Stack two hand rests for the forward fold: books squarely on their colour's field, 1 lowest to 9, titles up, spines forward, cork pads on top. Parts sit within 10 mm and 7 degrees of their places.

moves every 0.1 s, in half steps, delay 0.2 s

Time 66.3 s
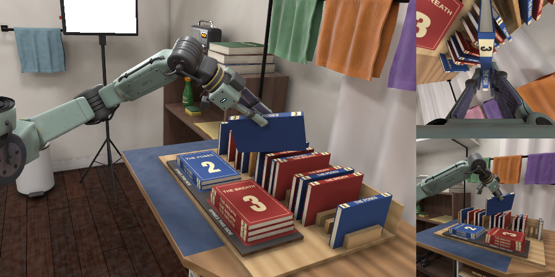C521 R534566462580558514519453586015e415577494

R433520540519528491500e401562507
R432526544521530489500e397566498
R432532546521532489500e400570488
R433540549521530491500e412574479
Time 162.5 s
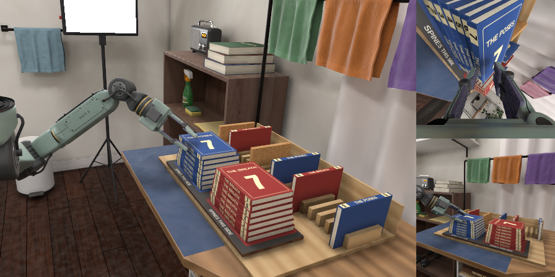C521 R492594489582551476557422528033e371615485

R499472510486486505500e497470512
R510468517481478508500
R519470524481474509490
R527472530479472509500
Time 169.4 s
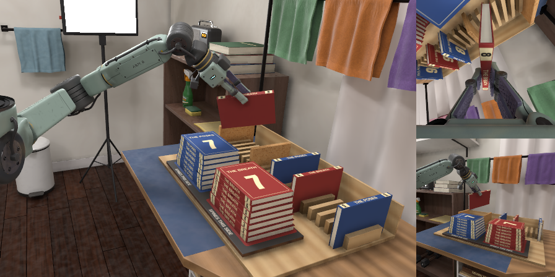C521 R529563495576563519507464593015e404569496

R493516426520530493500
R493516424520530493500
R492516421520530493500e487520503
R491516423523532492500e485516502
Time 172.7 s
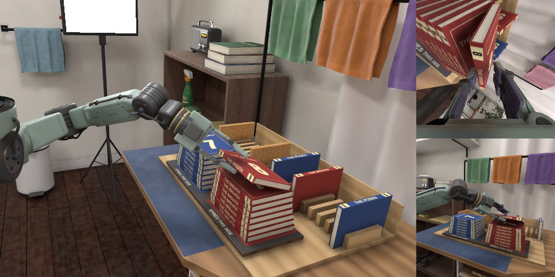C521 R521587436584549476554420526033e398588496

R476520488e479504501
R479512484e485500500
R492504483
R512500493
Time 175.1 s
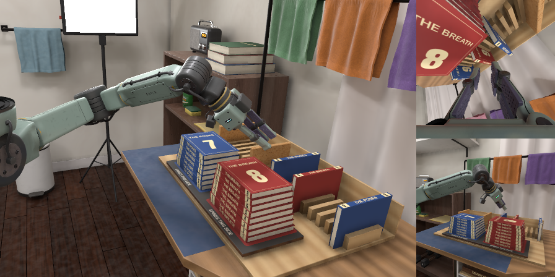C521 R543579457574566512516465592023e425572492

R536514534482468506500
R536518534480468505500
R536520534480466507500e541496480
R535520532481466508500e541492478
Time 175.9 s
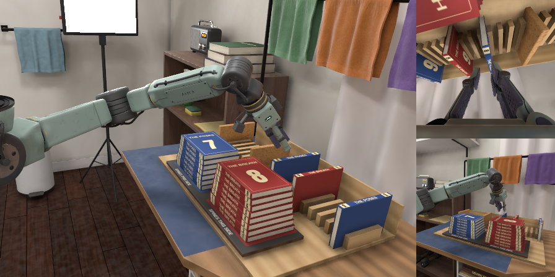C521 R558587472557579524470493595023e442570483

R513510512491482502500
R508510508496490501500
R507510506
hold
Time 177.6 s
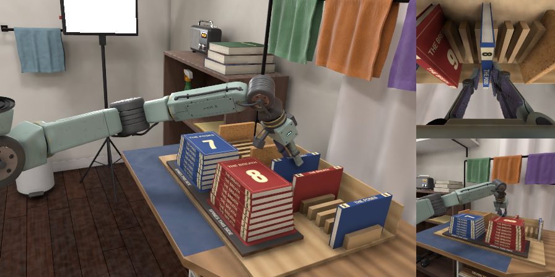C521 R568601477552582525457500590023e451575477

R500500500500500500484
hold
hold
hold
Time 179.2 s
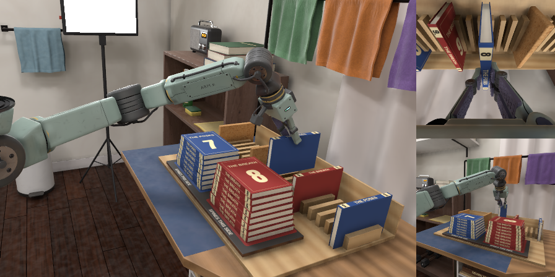C521 R563579475552582525456500590015e449564477

R469440500512514493500e466478520
R469456508517518492500
R466468512519522492500
R462478513518526494500
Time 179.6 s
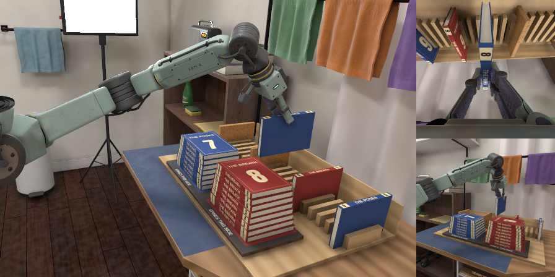C521 R555566474557577527464494593015e442559481

R459486514519528497500
R457490515522530495500
R454496517520532495500
R454502517520530495500
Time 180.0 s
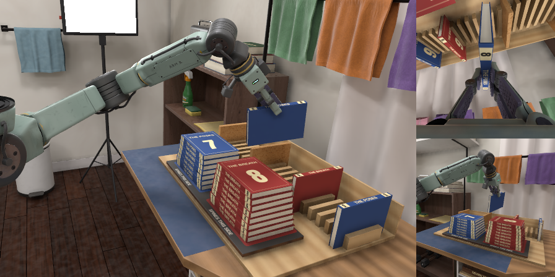C521 R546562477566571526483481597015e431562488

R452506518522530495500e428528529
R452506518522530495500e429532525
R450508518520532493500e428534520
R450512516520532493500
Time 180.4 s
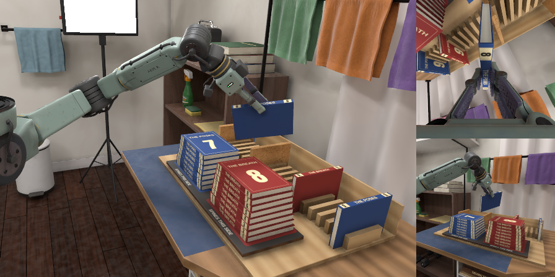C521 R536563481574564520504465594015e416568494

R450514516520530493500
R450512516520530493500
R448514517522530494500
R448516517522530494500
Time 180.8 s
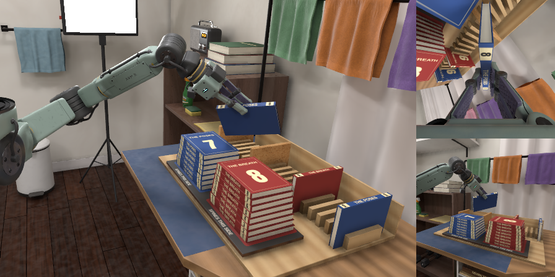C521 R525566484581557512523450584015e400578497

R448518517521530491500
R448518517521532491500
R450518516523532492500e443546487
R450518516525532492500
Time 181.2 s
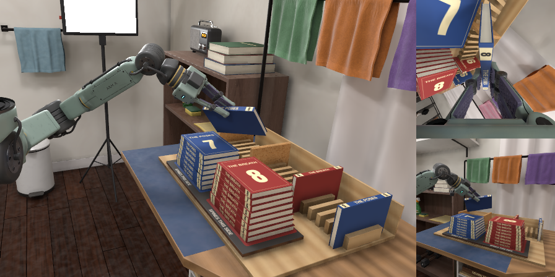C521 R513570488586551501537436568015e387590496

R453518514522530494500
R455518515520530493500
R457518513523530492500
R464516511520528493500
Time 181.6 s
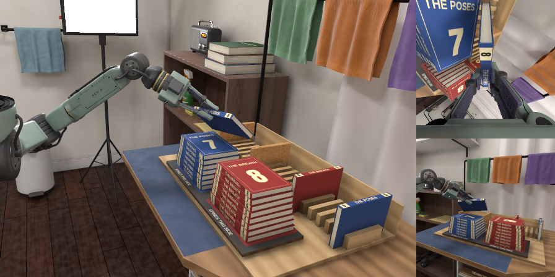C521 R503574491588547489546424546015e377600492

R471512509518524494500
R480508507514518495500
R486506505509512496500
R493510502
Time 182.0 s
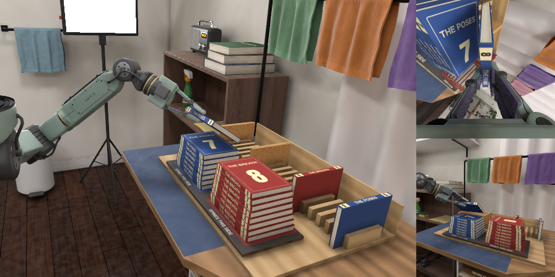C521 R496577493587545480549417527015e375606489

R498514501
R500510500
hold
hold
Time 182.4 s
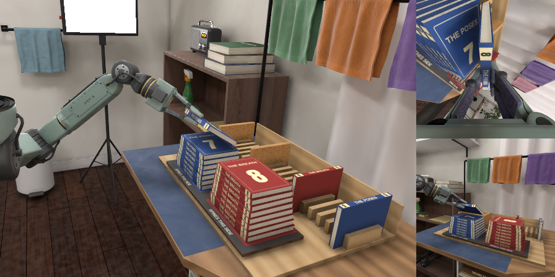C521 R495579493587545478549416524015e374608489

R500512500e495506497
R500524500500502500518e493514494
R500520500e495514495
hold
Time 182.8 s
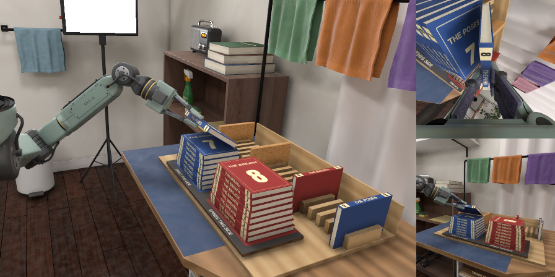C521 R495582493587545478549416524016e373610488

hold
hold
hold
R498502499
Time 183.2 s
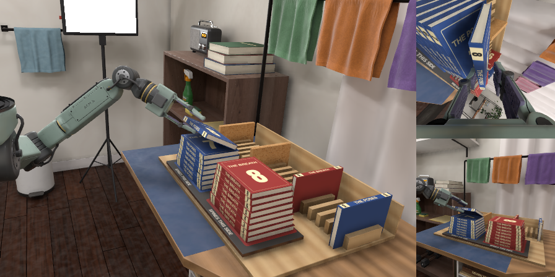C521 R495583493587545478549416523033e373610488

R494510498497500505500
R489522495494500509500
R485530494494500513500
R484530492495500511500
R478524490496500507500
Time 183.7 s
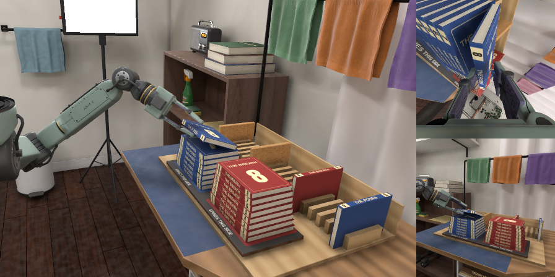C521 R494587492584549476554420526033e372611487

R476520488
R482512483e480510489
R491508481
R512500495
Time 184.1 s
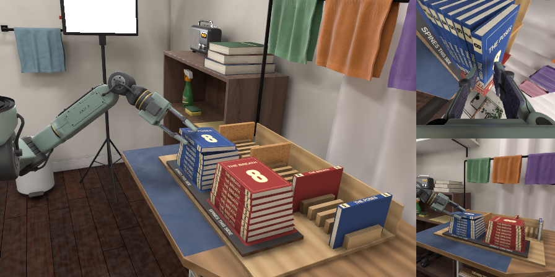C521 R489591490582551475556422528033e369614485

R527492509
R517486507
R501484498500498500500
R499478487495492503500
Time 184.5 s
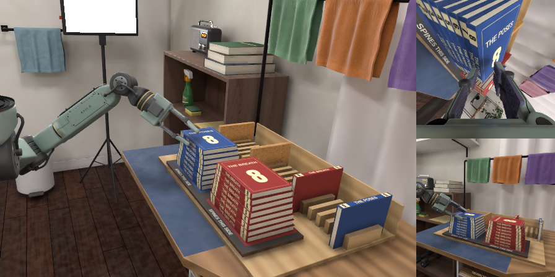C521 R492590489582551475557422527033e371612486

R511474482488484505500
R529472477484476506500e508464517
R542476476482472506490e520460520
R552478474481470508500e533456523
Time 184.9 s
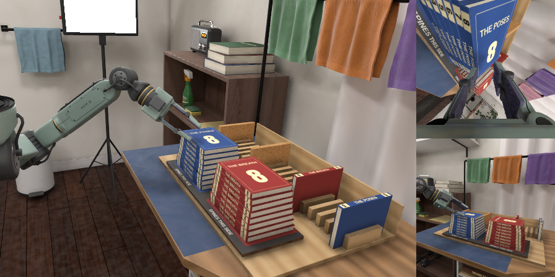C521 R495585486583552480555427539033e372607489

R559482474481468508500e543454524
R565484474480466507500e552452522
R567488474480468507500e563454519
R571490473480468505500e573454515
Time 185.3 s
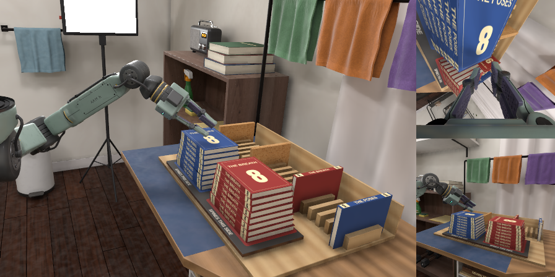C521 R507581481583555492547437561023e381596494

R571494475480466505500e574456511
R571496473480466507500
R567500472480468507500
R567502472480466507500
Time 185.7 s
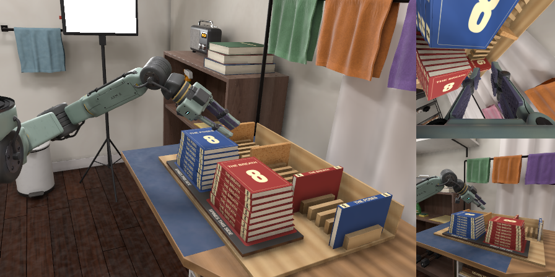C521 R523579475581559504533450580023e398586496

R567504472480466507500
R568508470480466507500
R568510470480466507500
R568512468481466508500e588470472
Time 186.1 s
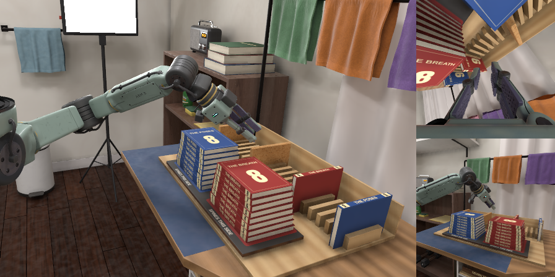C521 R537580469575565513514465593023e417580494

R566514468482468506500e586474465
R566518468480468505500
R568520468480466507500
R563520471480468507500
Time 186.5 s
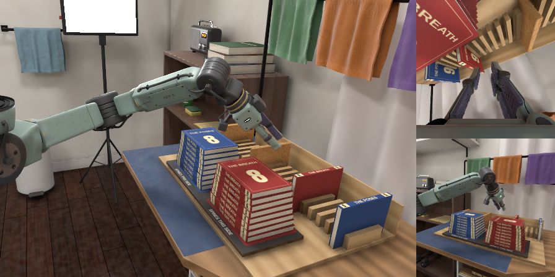C521 R552583462567571520492480598023e437575486

R562520471480468507500
R554520475480468505500e566488447
R547516477482470506500e557488449
R533512484486476505500e542490459
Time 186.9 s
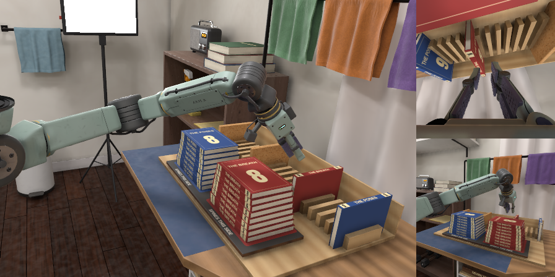C521 R566588456557578524469493595023e453573475

R522508487491484502500
R514512495496490501500
R510510503
hold
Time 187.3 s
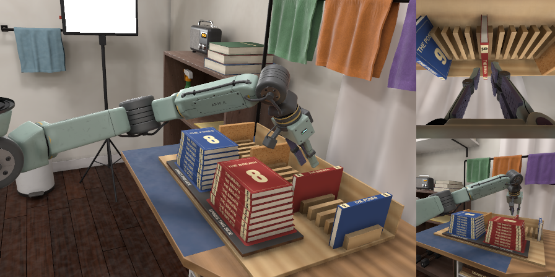C521 R571590453552582525456500590023e460571468

R502502501
hold
hold
R505510503
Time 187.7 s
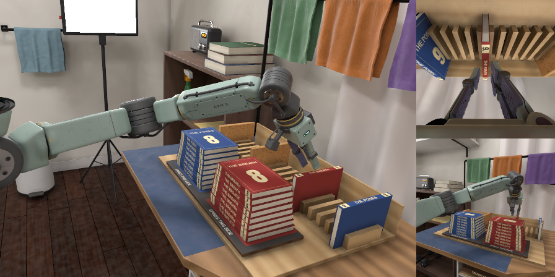C521 R572591454552582525456500590023e461572468

R513520506
R524536511
R529546514
R522538512
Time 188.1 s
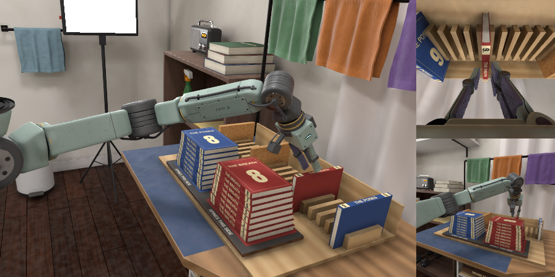C521 R575596455552582525456500590023e462574466

R515524506
hold
R502502501
R499500502500500500484
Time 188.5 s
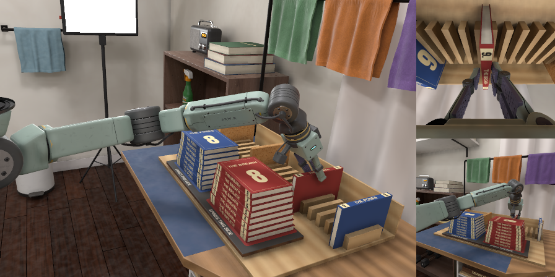C521 R579602457552582525456500590023e463576465

hold
hold
hold
hold
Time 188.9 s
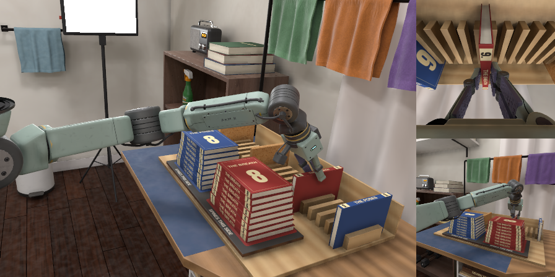C521 R578602457552582525456500590015e463576465

hold
R501498498
R501490498
R499476498
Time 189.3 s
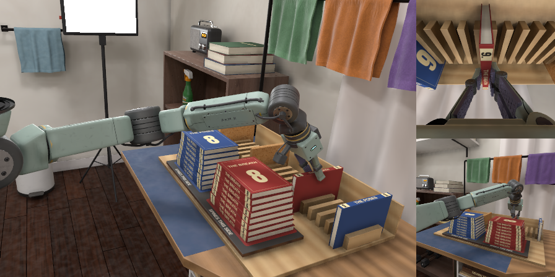C521 R578602457551582526456499590015e463576465

R494454498e498470501
R491438496
R481424493
R474420487
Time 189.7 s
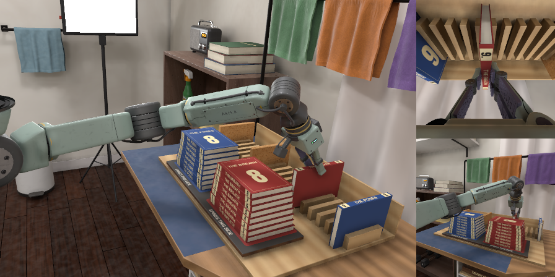C521 R578593456552582525456500590015e463571465

R465414484
R460416481501502498500e485458509
R465426484505506495500e480462513
R472438488510512494500e477472517
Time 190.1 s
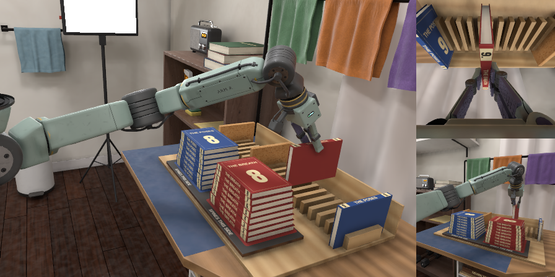C521 R570575453552581525457500590015e461563466

R477452492515518491500
R477462492519522491500
R477472494520526493500
R475478493522530494500
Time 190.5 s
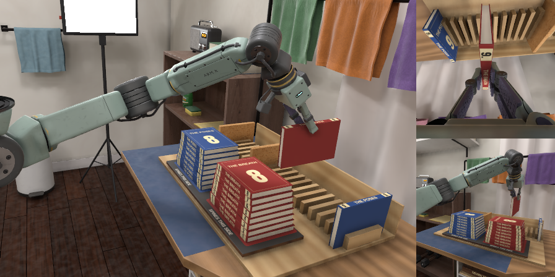C521 R565564451560575527468492594015e456559470

R473488493522530494500
R471492492522530494500
R472498490522532494500
R468502489522532495500e456510534
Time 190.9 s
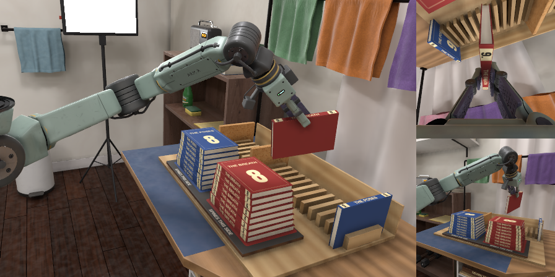C521 R559561449569568525488477597015e448561477

R465504491522530495500
R463506490522530495500
R464508488520530495500
R462510488520530495500
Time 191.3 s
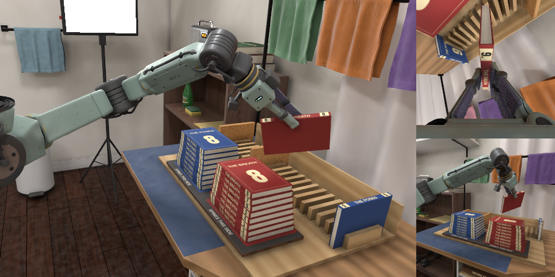C521 R552562447577561518509461592015e439564484

R462512488520530493500
R460514487522530494500
R460514487522530494500e448520524
R458514487522532494500e444520523
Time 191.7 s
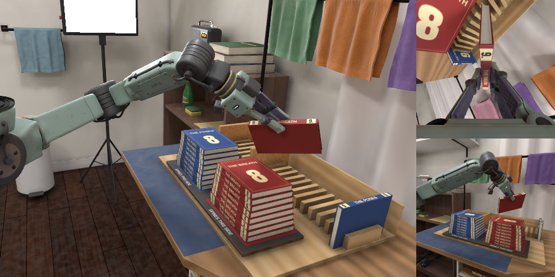C521 R543565444583555510526446580015e429569490

R458516487522532494500
R460516487520530493500
R462518486520530493500
R464518488523532492500
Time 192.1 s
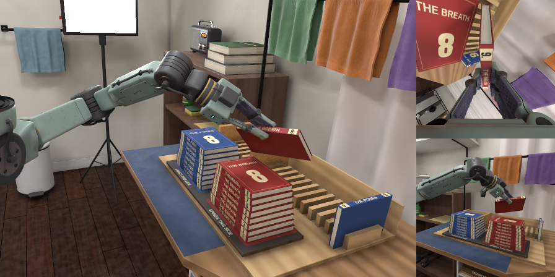C521 R534568441587550499540432562015e417575494

R466516489523530492500
R468514489520528493500
R472512490518526494500
R477512492516524494500e464514505
